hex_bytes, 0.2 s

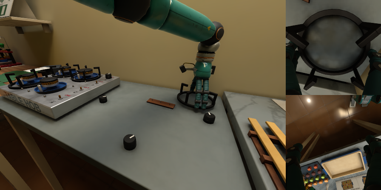R 399 -33 -308, 0 100 0, -71 0 71, 126, tips 0 -75 146, 12 74 147, -12 74 147. L 222 216 424, -2 100 -1, 19 2 98, 126, tips 0 80 142, 12 -78 144, -12 -78 144. Base. Head 45 26. Camera 240, 0 44 90, 100 0 0

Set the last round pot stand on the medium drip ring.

8008008008008008000008008008008008008008008008009837FA6ED8007FE87B000800800800800800800800800800800800800800800
